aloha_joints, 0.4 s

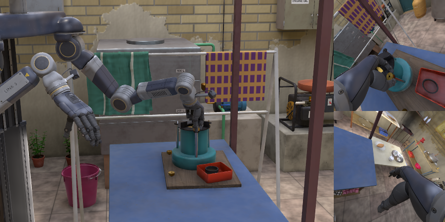R joints 54 57 -66 120 40 -98 40, 463 -204 331, 0 0 -100, 100 0 0, 96, tips 15 -12 123, 21 106 124, 4 106 125, -13 107 122, -28 104 102. L joints 28 47 -31 62 -15 -105 87, 550 427 200, 0 0 -100, 12 -99 0, 17, tips 18 -30 124, 24 -61 125, 6 -63 125, -10 -40 65, -21 -39 59. Torso joints 714. Base. Camera 1268 -1162 735, -46 85 -26, 88 48 -1
[0.497, 0.823, -0.542, 1.090, -0.269, -1.832, 1.512, 0.18, 0.018, -0.030, 0.124, 0.024, -0.061, 0.125, 0.006, -0.063, 0.125, -0.010, -0.040, 0.065, -0.021, -0.039, 0.059, 0.945, 0.987, -1.150, 2.091, 0.691, -1.717, 0.706, 1.00, 0.015, -0.012, 0.123, 0.021, 0.106, 0.124, 0.004, 0.106, 0.125, -0.013, 0.107, 0.122, -0.028, 0.104, 0.102, 0.714, 0.000, 0.000, 0.000]

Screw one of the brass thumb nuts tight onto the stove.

[0.786, 0.639, -0.669, 1.430, -0.043, -1.455, 0.734, 0.00, 0.014, -0.050, 0.118, 0.022, -0.051, 0.122, 0.006, -0.055, 0.122, -0.010, -0.040, 0.061, -0.020, -0.039, 0.055, 0.945, 0.986, -1.152, 2.087, 0.689, -1.713, 0.705, 1.00, 0.015, -0.012, 0.123, 0.021, 0.106, 0.124, 0.004, 0.106, 0.125, -0.013, 0.107, 0.122, -0.028, 0.104, 0.102, 0.715, 0.000, 0.000, 0.000]
